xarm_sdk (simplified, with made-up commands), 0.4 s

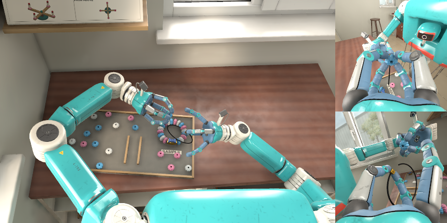R 389 74 199, -18 92 35, 39 40 -83, 6, tips 0 -9 123, 75 0 122, 0 10 123, -75 0 122. L 423 142 248, -49 -86 -15, -67 26 69, 23, tips 0 19 123, 18 0 122, 0 -17 122, -18 0 122. Base. Camera -138 196 1080, 57 -5 -82, -3 -100 4
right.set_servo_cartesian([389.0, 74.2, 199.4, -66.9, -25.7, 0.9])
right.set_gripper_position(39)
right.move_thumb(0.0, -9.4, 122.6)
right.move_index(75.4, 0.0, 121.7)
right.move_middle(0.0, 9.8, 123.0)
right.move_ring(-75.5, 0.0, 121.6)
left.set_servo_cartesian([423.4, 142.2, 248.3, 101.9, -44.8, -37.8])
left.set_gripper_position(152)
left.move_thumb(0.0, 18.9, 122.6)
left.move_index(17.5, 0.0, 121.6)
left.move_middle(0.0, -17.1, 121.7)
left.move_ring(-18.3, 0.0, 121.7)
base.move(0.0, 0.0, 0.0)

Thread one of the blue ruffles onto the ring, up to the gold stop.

right.set_servo_cartesian([388.7, 74.4, 199.5, -66.9, -25.7, 0.9])
right.set_gripper_position(0)
right.move_thumb(0.0, -3.0, 119.3)
right.move_index(74.8, 0.0, 121.7)
right.move_middle(0.0, 0.6, 118.4)
right.move_ring(-75.0, 0.0, 122.1)
left.set_servo_cartesian([401.5, 97.5, 224.7, 88.4, -47.8, -30.2])
left.set_gripper_position(53)
left.move_thumb(0.0, 15.7, 121.4)
left.move_index(12.9, 0.0, 119.9)
left.move_middle(0.0, -12.8, 120.1)
left.move_ring(-13.5, 0.0, 119.9)
